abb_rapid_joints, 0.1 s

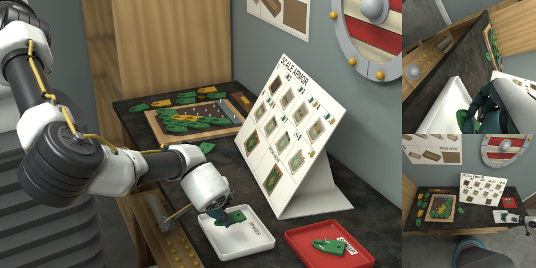R joints -33 71 116 98 -26 -92, 346 -348 48, 50 -3 -86, 17 98 6, 0, tips 17 37 105, 19 55 107, 7 44 66, -10 42 59, -21 41 54. Torso joints 456. Base. Camera -180 -1182 748, 44 78 -44, 86 -51 -4
MoveAbsJ [-33.1,71.3,116.1,97.6,-26.2,-91.8], vmax, fine, tool0;
g_MoveTo 0.0;
Set_thumb [17.2,36.7,105.5];
Set_index [18.8,55.1,107.2];
Set_middle [6.7,44.3,65.9];
Set_ring [-9.8,41.9,58.7];
Set_little [-21.2,40.9,53.7];
Set_torso [456.1];
Set_base [0.0,0.0,0.0];

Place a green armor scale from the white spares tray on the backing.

MoveAbsJ [-32.2,72.3,116.9,98.5,-27.2,-91.1], vmax, fine, tool0;
Set_thumb [17.4,38.8,104.4];
Set_index [19.0,53.0,106.1];
Set_middle [6.7,44.1,65.4];
Set_ring [-10.0,42.0,58.3];
Set_little [-21.2,40.9,53.4];
Set_base [0.0,-0.1,0.0];
